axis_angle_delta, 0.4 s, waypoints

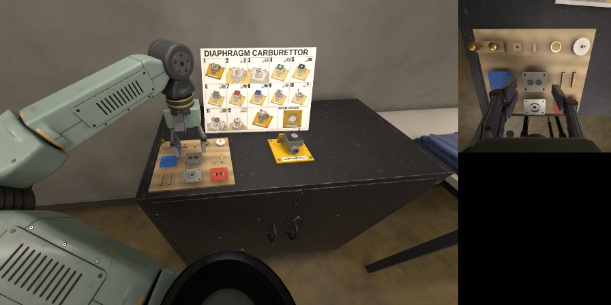R 613 111 70, 0 0 -100, 8 -100 0, 64. Camera 237 -1 423, 71 -1 -71, -2 -100 0

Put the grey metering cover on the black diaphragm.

position: 0.1 0.0 -3.3; rotation: -0.32 -0.09 0.94 0.4
